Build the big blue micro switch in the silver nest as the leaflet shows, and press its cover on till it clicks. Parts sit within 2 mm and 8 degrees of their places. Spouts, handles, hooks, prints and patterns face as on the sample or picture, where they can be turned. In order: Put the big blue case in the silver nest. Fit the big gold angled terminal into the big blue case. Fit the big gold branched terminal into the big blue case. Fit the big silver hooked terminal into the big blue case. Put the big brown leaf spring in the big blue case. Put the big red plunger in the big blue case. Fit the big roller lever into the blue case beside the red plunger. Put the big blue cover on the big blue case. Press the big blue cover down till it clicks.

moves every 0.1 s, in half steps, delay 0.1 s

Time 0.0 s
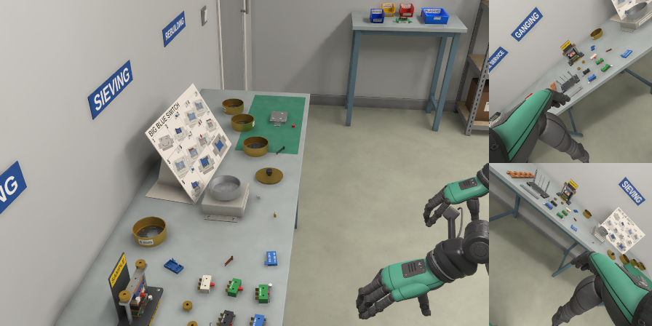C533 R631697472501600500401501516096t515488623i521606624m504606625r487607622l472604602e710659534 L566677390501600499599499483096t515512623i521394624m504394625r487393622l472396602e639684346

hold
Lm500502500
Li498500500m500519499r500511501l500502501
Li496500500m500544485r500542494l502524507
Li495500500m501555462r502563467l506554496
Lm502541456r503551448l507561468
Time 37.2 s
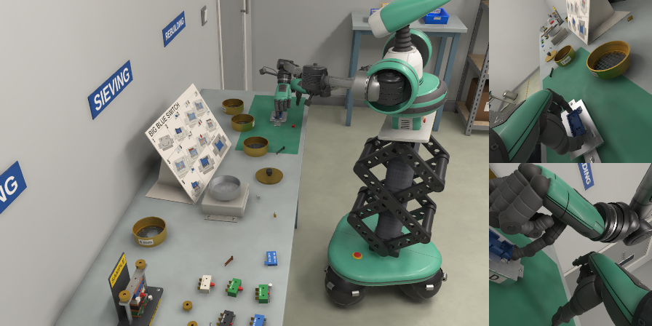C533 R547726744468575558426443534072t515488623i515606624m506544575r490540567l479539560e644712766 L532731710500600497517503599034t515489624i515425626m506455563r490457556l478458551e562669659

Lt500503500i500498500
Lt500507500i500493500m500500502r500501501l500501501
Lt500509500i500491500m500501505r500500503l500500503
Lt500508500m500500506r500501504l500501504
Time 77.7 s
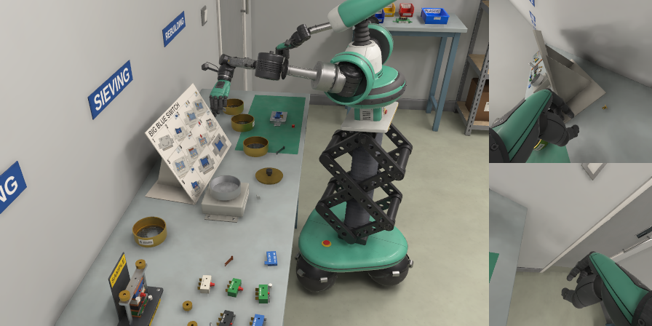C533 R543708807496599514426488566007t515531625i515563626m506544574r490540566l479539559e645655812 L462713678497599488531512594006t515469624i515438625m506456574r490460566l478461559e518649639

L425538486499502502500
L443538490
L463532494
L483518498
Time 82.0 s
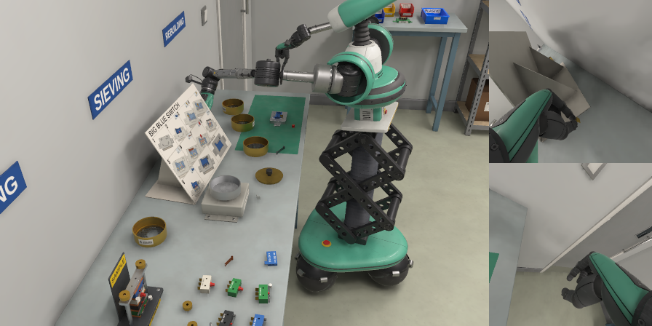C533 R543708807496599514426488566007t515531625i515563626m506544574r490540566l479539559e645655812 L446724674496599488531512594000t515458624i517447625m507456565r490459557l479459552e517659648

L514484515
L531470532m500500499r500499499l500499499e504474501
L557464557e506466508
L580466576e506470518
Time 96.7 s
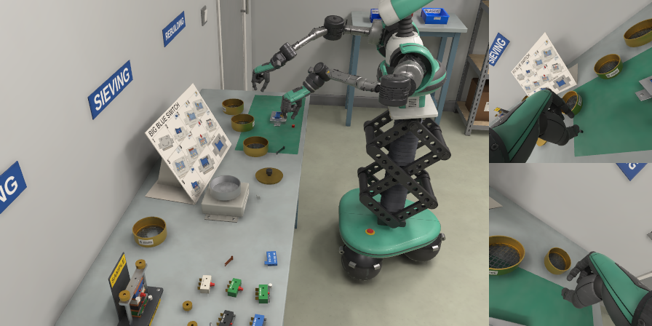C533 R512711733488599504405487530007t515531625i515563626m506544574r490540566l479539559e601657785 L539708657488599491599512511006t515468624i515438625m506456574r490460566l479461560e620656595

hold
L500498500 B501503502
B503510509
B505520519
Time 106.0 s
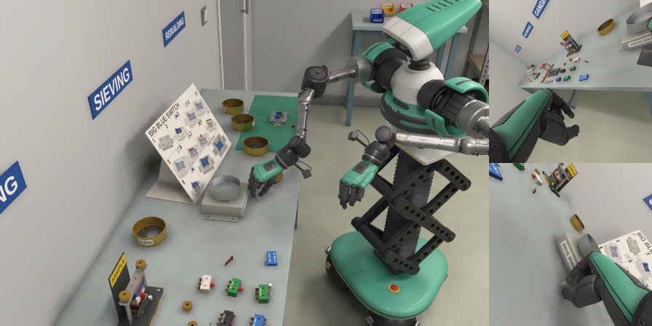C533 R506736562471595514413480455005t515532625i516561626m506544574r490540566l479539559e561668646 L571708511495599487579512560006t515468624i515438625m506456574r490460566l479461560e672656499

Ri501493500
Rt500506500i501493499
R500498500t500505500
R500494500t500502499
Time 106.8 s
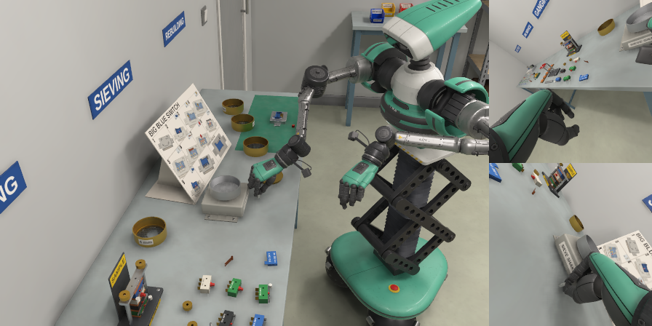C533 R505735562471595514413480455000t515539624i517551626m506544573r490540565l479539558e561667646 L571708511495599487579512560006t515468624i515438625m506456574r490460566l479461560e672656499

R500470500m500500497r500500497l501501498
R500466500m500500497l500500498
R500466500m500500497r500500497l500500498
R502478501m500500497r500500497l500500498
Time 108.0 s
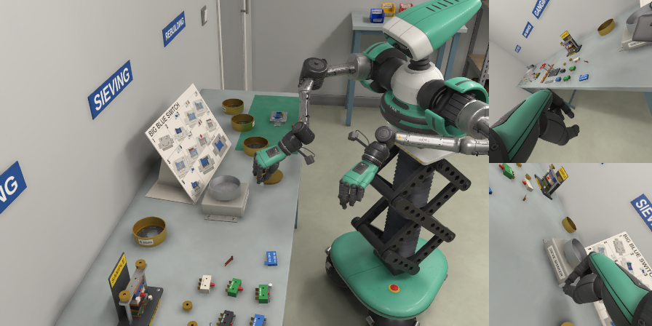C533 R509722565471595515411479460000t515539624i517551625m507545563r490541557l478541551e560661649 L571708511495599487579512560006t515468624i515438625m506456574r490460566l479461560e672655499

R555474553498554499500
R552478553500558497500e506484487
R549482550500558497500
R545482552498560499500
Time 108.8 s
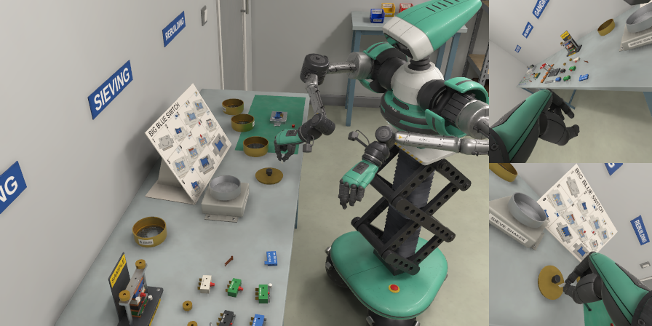C533 R528714587490596527409480537000t515539624i517551625m507545563r490542556l478542551e561656649 L571708511495599487579512560006t515468624i515438625m506456574r490460566l479461560e672656499

R520484554500560500500e510462495
R510486556500560500500e511458493
R489488556498560499500e510462501
R469488555497556500500e506474500
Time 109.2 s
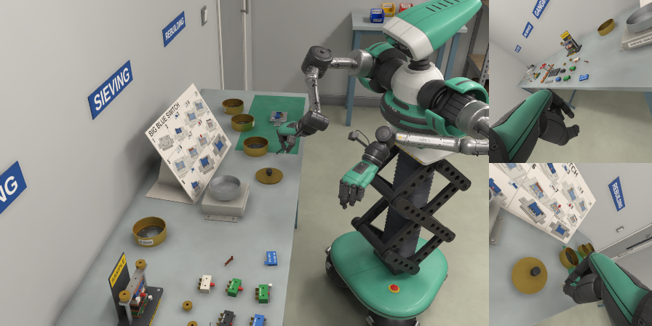C533 R532711599502596528433480571000t515539624i517551625m507545563r490542556l478542551e562649648 L571708511495599487579512560006t515468624i515438625m506456574r490460566l479461560e672656499

R454492542500538500500e504490498
R451496526500520500500
R468498512
hold
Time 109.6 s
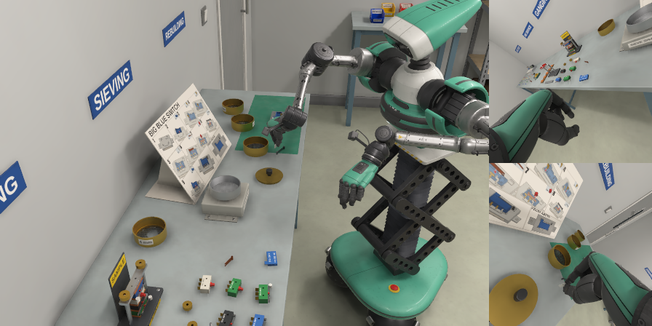C533 R523710606509596526452481586000t515539624i517551625m507545563r490542556l478542551e563646648 L571708511495599486579512560006t515468624i515438625m506456574r490460566l479461560e672655499

hold
R500498500
hold
B499496492
B497490479
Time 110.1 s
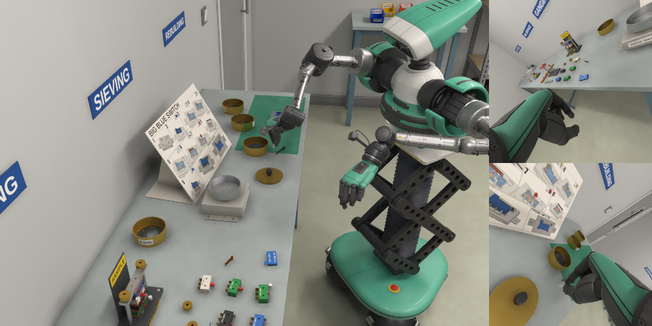C533 R523710606508596526452481585000t515539624i517551625m507545563r490542556l478542551e563647648 L571708511495599487579512560006t515468624i515438625m506456574r490460566l479461560e672655499

B494482463
B492476450
B490470439
B489466431
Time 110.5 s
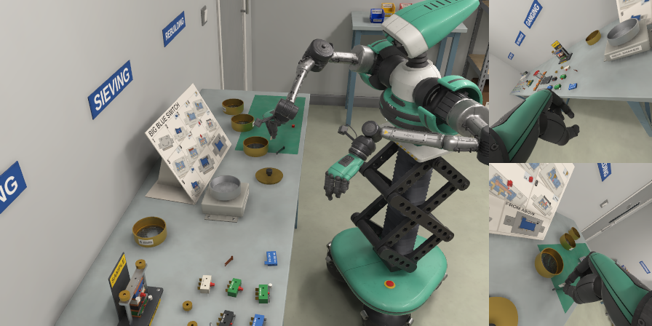C533 R521710626511596526460481590000t515539624i517551625m507545563r490542556l478542551e565647664 L560709526493599488584512552006t515468624i515438625m506456574r490460566l479461560e660655505

B487464426
B487464425
B487466427
B489468433
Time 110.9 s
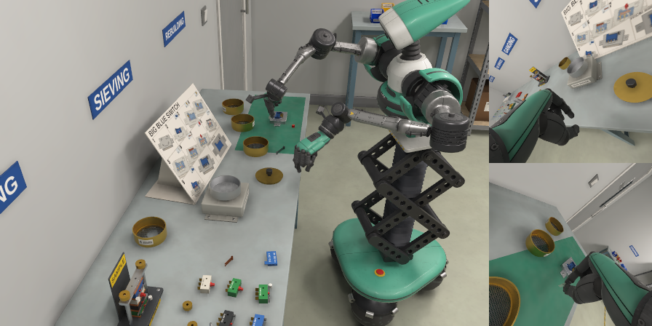C533 R524710671516596522479481596000t515539624i517551625m507545563r490542556l478542551e574647698 L541708565491599489593512534006t515468624i515438625m506456574r490460566l479461560e635655524

B490472442
B493478454
B495485467
B498492482
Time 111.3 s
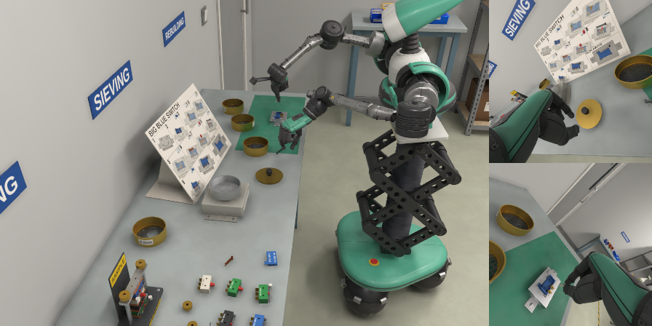C533 R533710707519596519496481598000t515539624i517551625m507545563r490542556l478542551e588647724 L533708599489599490598512517006t515468624i515438625m506456574r490460566l479461560e617655542

hold
hold
hold
hold
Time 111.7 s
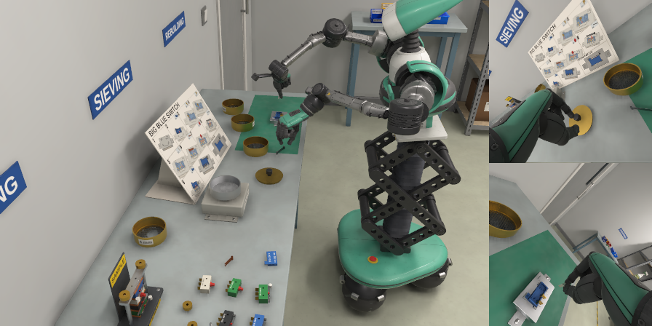C533 R535710712520596519499481598000t515539624i517551625m507545563r490542556l478542551e591647729 L531708605489599491598512514006t515468624i515438625m506456574r490460566l479461560e614655546

hold
R506512508500502500500 L502504525496500505500
R509528511 L502512549493498508500
R511554518500504500500 L503522579488498514500
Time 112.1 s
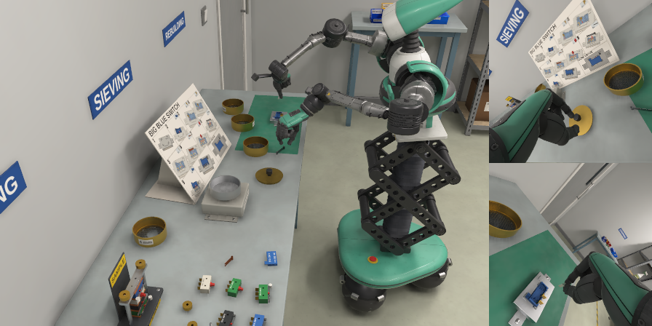C533 R536711712520596519500481598000t515539624i517551625m507545563r490542556l478542551e590647729 L532708606488599490598514514006t515468624i515438625m506456574r490460566l479461560e613655546

R511570520500506500500 L504526603487498518500e404470575
R510566513 L506530616485498521500e390472603
R505548507 L504530615483496520500e391480620
R503526503 L506532613483496520500e404498631
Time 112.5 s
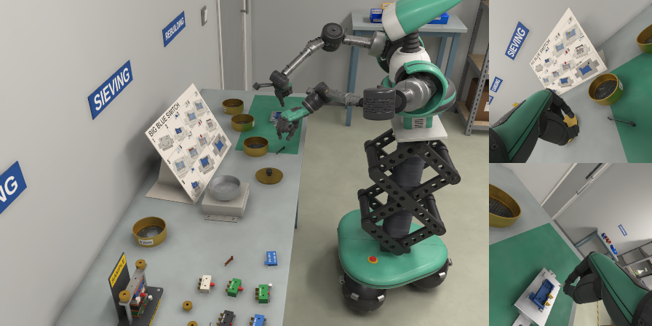C533 R538723715521596518503481598000t515539624i517551625m507545563r490542556l478542551e590653732 L532713625476595480595527514006t515468624i515438625m506456574r490460566l479461560e594649561

L506530613485498521500e418512638
L504528615485498521500e434522644
R501502498 L506532613483498520500e450536650
L504528615483498520500e469538647
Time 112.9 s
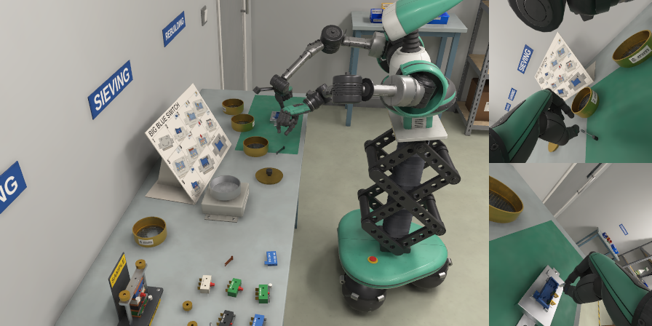C533 R539726716521596518502481598000t515539624i517551625m507545563r490542556l478542551e589655732 L532720648463587468590542512006t515468624i515438625m506456574r490460566l479461560e577651590

R500500500 L506530610484498518500e485542643
L506524592487498515500e499538615
L504518566490500512500e505530583
L503508534
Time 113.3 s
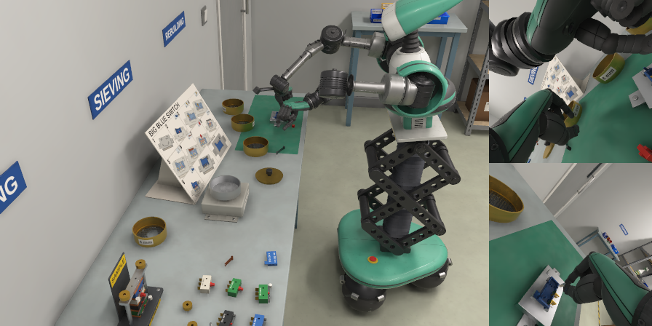C533 R538726716521596518502481598000t515539624i517551625m507545563r490542556l478542551e589655732 L532725670454578457583555509006t515468624i515438625m506456574r490460566l479461560e573659619

hold
hold
hold
L500500500
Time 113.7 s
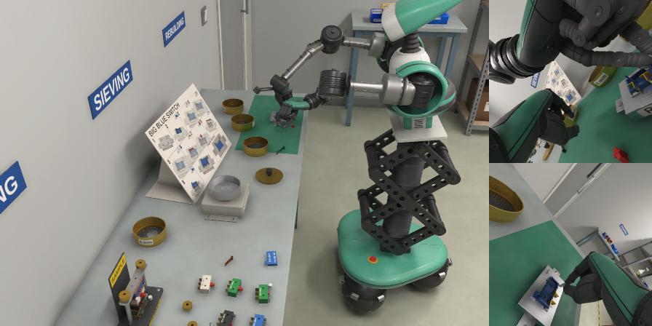C533 R538726716521596518502481598000t515539624i517551625m507545563r490542556l478542551e589655732 L532726674451575456582557507006t515468624i515438625m506456574r490460566l479461560e574661624

hold
R500502500500500503500t501510497i501492497r500501500
R501504498499502507500
R503504497501504511500
R503504497500506513500
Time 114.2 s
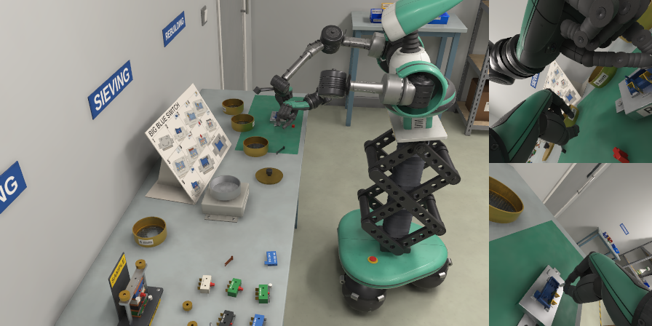C533 R538727716519597518503481598000t515540624i517551626m507545563r490543556l478542551e589655732 L532726674451575456582557507006t515468624i515438625m506456574r490460566l479461560e574661624

R503508497499504510500
R500510500
R500508500
hold
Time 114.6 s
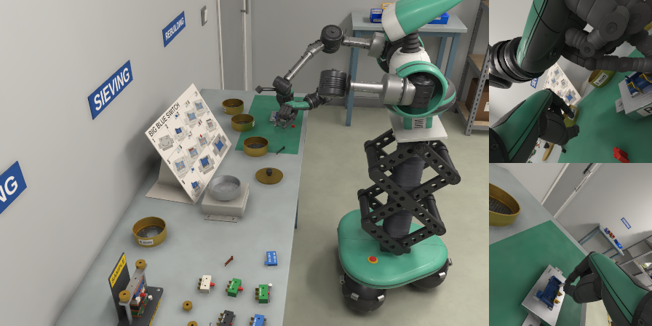C533 R538729715513598518507481598000t515540624i517551626m507545563r490543556l478542551e590655733 L532726674451575456582557507006t515468624i515438625m506456574r490460566l479461560e574661624

hold
hold
R501502498
R500504497
R498504499
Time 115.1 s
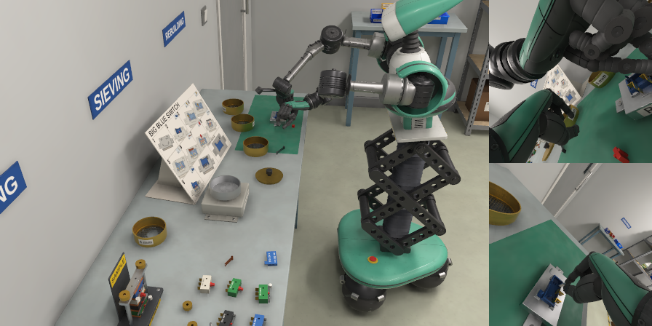C533 R538729715513598518507481598000t515540624i517551626m507545563r490543556l478542551e590655733 L532726674451575456582557507006t515468624i515438625m506456574r490460566l479461560e574661624

R498502499
R500502500
R501502498
R503500500
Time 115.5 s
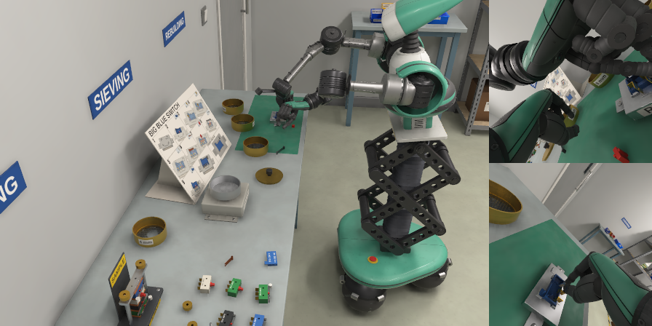C533 R538730715513598518507481598000t515540624i517551626m507545563r490543556l478542551e589656733 L532726674451575456582557507006t515468624i515438625m506456574r490460566l479461560e574661624

R503500500
R500500503
hold
R499502502
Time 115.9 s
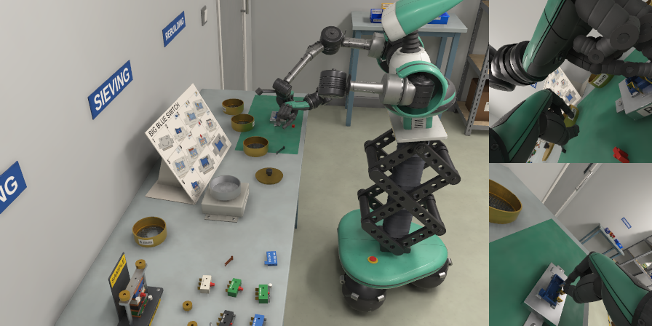C533 R538730715513598518507481598000t515540624i517551626m507545563r490543556l478542551e589656733 L532726674451575456582557507006t515468624i515438625m506456574r490460566l479461560e574661624

R500504500
hold
hold
hold
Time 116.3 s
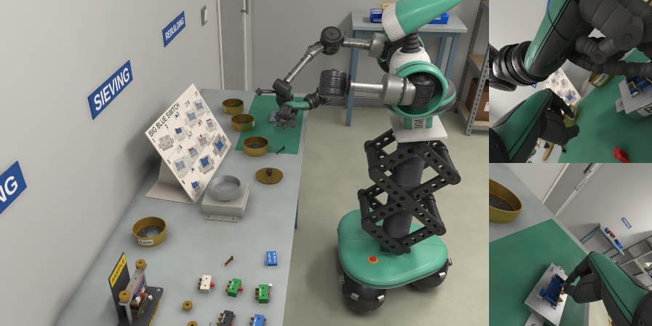C533 R538731715513598518507481598000t515540624i517552626m507545563r490543556l478542551e589656733 L532726674451575456582557507006t515468624i515438625m506456574r490460566l479461560e574661624

hold
Rt501507498i501493498
R500500503t500502499i500498499
R500500506t500499500i500501500e502494501
Rt500499500e501492498
R502496501t500499499i499504500
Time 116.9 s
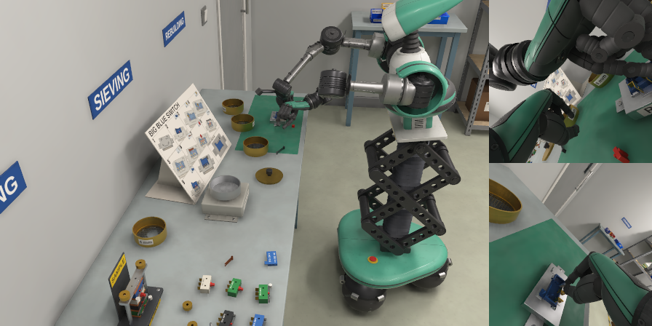C533 R538731715513598518507481598000t514538624i517551625m507545563r490543556l478542551e589656733 L532726674451575456582557507006t515468624i515438625m506456574r490460566l479461560e574661624

R502492501t500499499i499505500
R500488500t501498500i499507500
R501486498t501498500i499508499
R500486497i500506499m500500501
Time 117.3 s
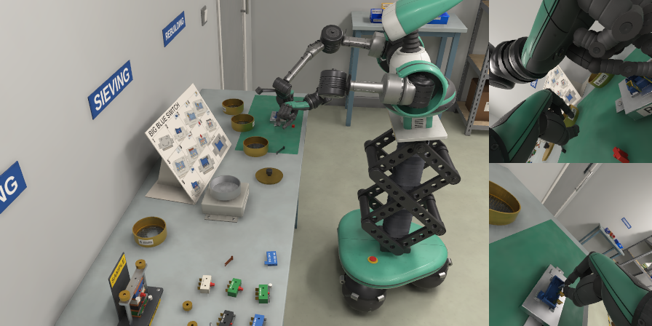C533 R538730716513598518507481598000t514536624i516553626m507545563r490543556l478542551e590654733 L532726674451575456582557507006t515468624i515438625m506456574r490460566l479461560e574661624

R497490497t501500500i499504500m500499503r500499502l500499502
R493494499t500501500m500500504r500499504l500499503
Rm500497505r500497505l501498506
Ri500499500m500499506r500499506l500499503
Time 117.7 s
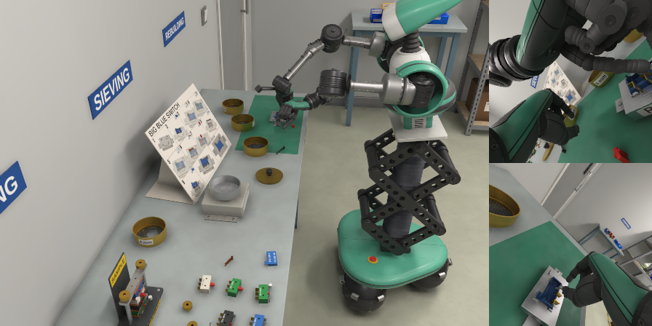C533 R538728715513598518507481598001t515535624i516559625m507544565r490542558l478541552e590654733 L532726674451575456582557507006t515468624i515438625m506456574r490460566l479461560e574661624

Rm500500504
Rm499501504r500501503l500500502
Rt500502500i500498500m499501504r500500503l501499504
R499500502500508500500t500504500i500496500
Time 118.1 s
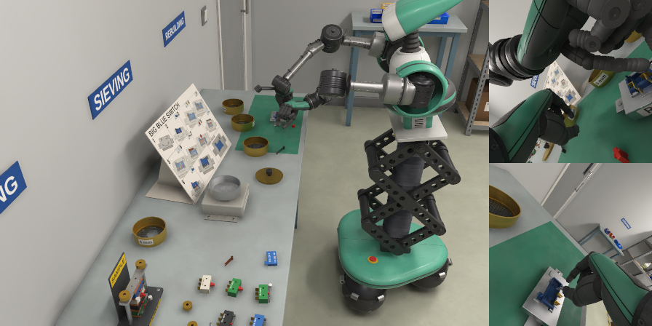C533 R537727715513598518507481598000t515536624i516558625m507543571r490541564l478540556e590654733 L532726674451575456582557507006t515468624i515438625m506456574r490460566l479461560e574661624

R499500502500516500500t500504500m500500502
R499500502500518500500t500504500i501496500
R499500502500518500500t500504500i501496500
R499502502t500501500i500498500
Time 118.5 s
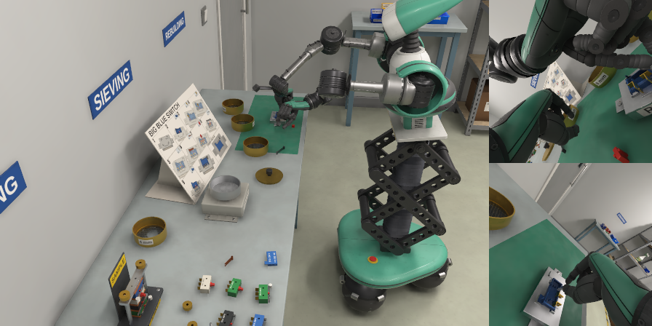C533 R537728716514598517516481597000t515540624i516554625m506544574r490540566l479539559e589656731 L532726674451575456582557507006t515468624i515438625m506456574r490460566l479461560e574661624

R499504502t501506498i501494498m500500498r500500498l500500499
R502508501m500500497r500500497l500500497
R502512501t500505499m500500497
R500512500t500504499m500500497r500500497l501500497
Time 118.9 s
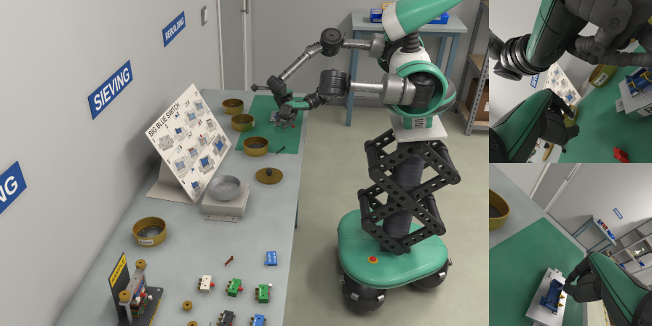C533 R537728716515598516520481596000t515541624i517552625m506544573r490540564l479539558e589657730 L532726674451575456582557507006t515468624i515438625m506456574r490460566l479461560e574661624

R498510499m500500497l500501498
R500512500t502505498i501493498m500500497r499501498
R500514500t502507498i501491497m500500497r500501498l500501498
R500514500t502504499i501493498m500500497r500501498
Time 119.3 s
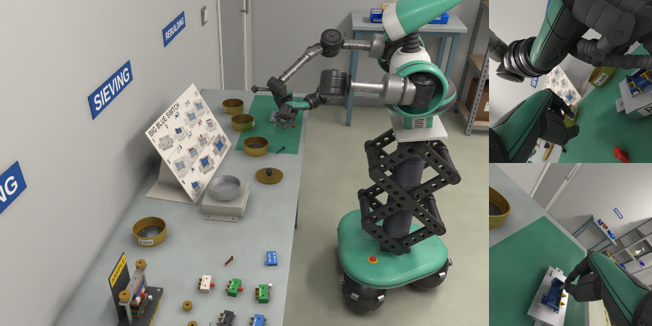C533 R537730716515598516520481596000t514544623i517552625m506544569r490541561l479540555e589658730 L532726674451575456582557507006t515468624i515438625m506456574r490460566l479461560e574661624

R500516500m500501498r500501498
hold
Rl500500499
R502504501
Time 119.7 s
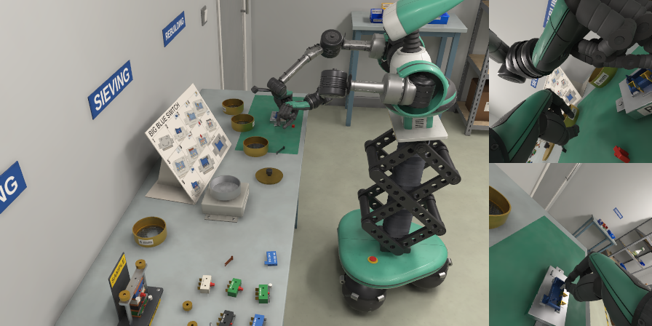C533 R537730715514598516520481596000t513546623i517553626m506544566r490542559l479541554e589659730 L533726674451575456582557507006t515468624i515438625m506456574r490460566l479461560e574661624

R502492501t502502500i501493498
R499482502t500501500i500498500
R500476500t500498500i499503500m500500502r500499502l500500502
R501482498t501491500i499508500m500499505r500500502l501498503
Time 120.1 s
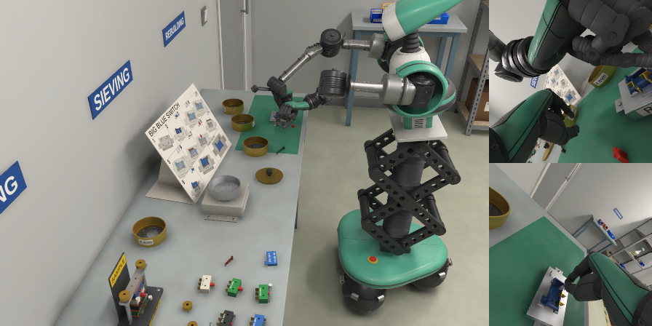C533 R537729716515598516520481596000t513544624i517552626m506545566r490542559l478541553e589658730 L532726674451575456582557507006t515468624i515438625m506456574r490460566l479461560e574661624

R501492498t502489500i498512500m500499505r500500502l501498503
Rt502491501i499508499m500499505r500500502l501498503
Rm500500502r500500502l500500502
R500500503t501497501m500500502r500500502l500500502
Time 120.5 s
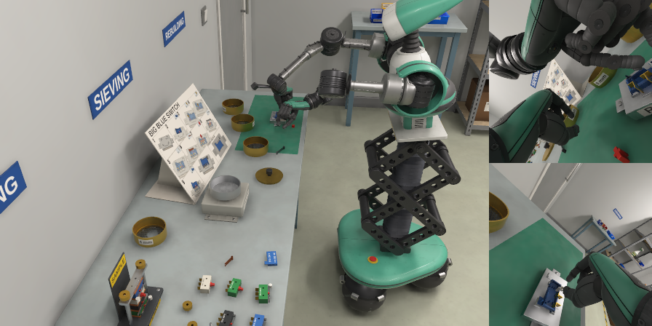C533 R537726715515598516520481596003t514534624i516561626m506543572r490542562l479538556e589656731 L532726674451575456582557507006t515468624i515438625m506456574r490460566l479461560e574661624

R505498512r500500502
R507498522m500500501l500500502e504488520
R507504522r500500502e503492515
R503510515r500499501l500501501
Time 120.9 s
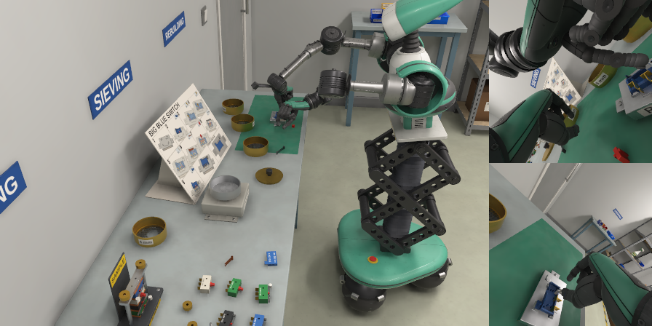C533 R538726718515598516520481596006t515531625i516562625m506544574r490541564l479538558e590655733 L532726674451575456582557507006t515468624i515438625m506456574r490460566l479461560e574661624

R500510506r500499501
R500510503r500499501
R500506500
R501506498
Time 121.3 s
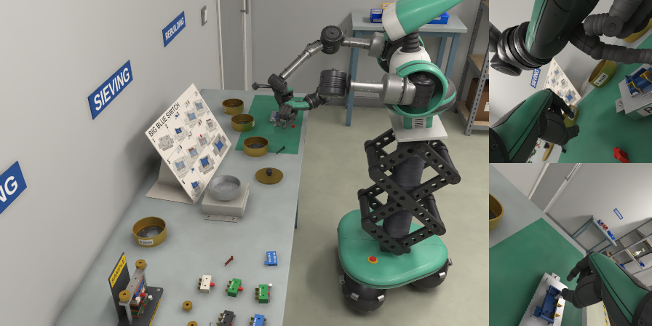C533 R538728720515598516520481596007t515531625i516562625m506544574r490540566l479539559e590656734 L532726674451575456582557507006t515468624i515438625m506456574r490460566l479461560e574661624

R500506497t501500499
R500506497
R500506494
R500506494
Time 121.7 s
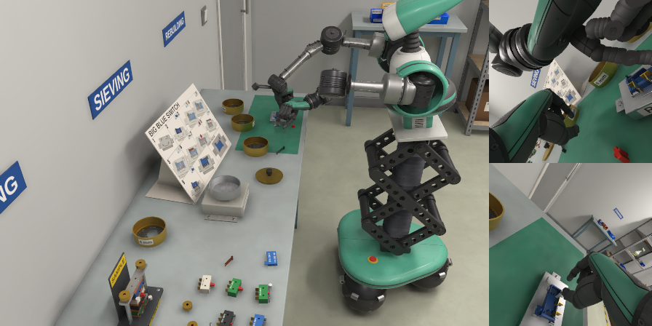C533 R538728719515598516520482596006t514532624i516562625m506544574r490540566l479539559e590656734 L532726674451575456582557507006t515468624i515438625m506456574r490460566l479461560e574661624

R500508497t501498501
R500510500
R500512500t502496502
R502514501
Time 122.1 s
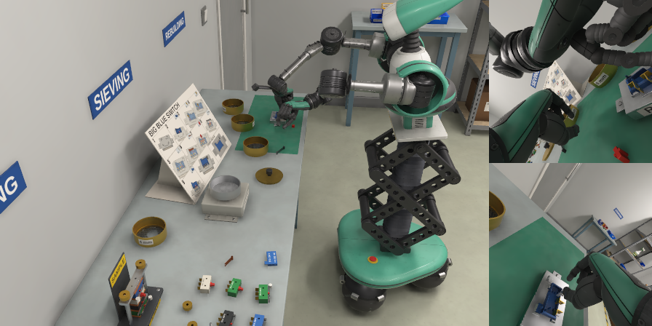C533 R538729719515598516520482596004t514534623i516562625m506544574r490540566l479539560e589657733 L532726674451575456582557507006t515468624i515438625m506456574r490460566l479461560e574661624

Rt503494502
Rt503493502
R500504503t503492503
R500494503
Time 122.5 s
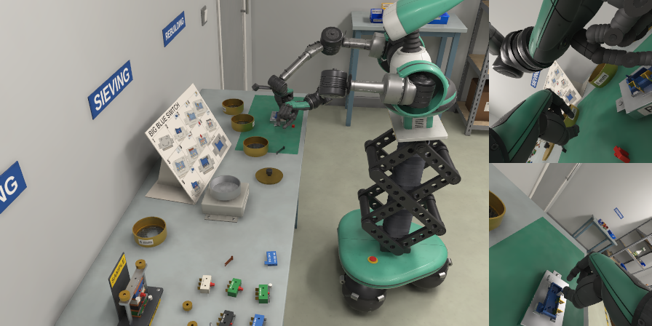C533 R538729718514598515520482596003t514535623i516562625m506544574r490540566l479539560e589657733 L533726674451575456582557507006t515468624i515438625m506456574r490460566l479461560e574661624

R500486503t503492502
R500482500
R501484498
Rt499503499
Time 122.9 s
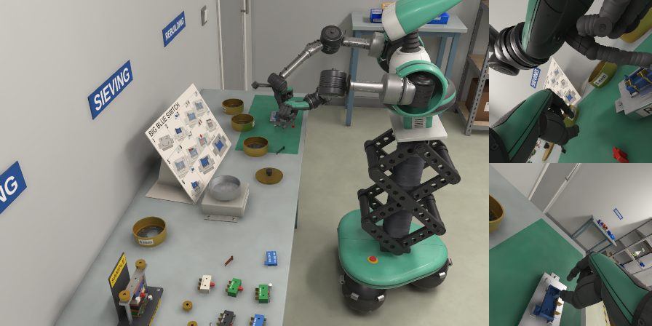C533 R538726719515598516520482596011t517526626i516562625m506544574r490540566l479539560e590655734 L532726674451575456582557507006t515468624i515438625m506456574r490460566l479461560e574661624

Rt498505499
hold
hold
R497502503
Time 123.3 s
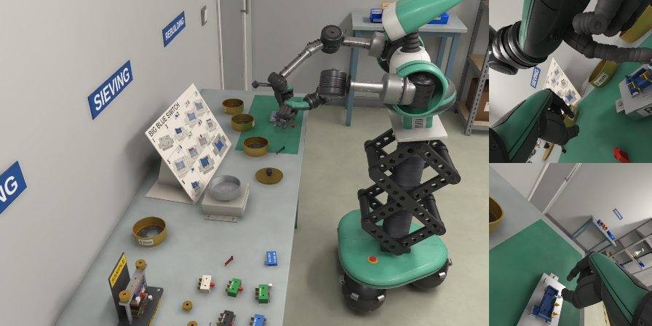C533 R538726719515598516520481596007t515530625i516562625m506544574r490540566l479539560e590655734 L532726674451575456582557507006t515468624i515438625m506456574r490460566l479461560e574661624

R493506505
R495508503
R499510502
R500510500
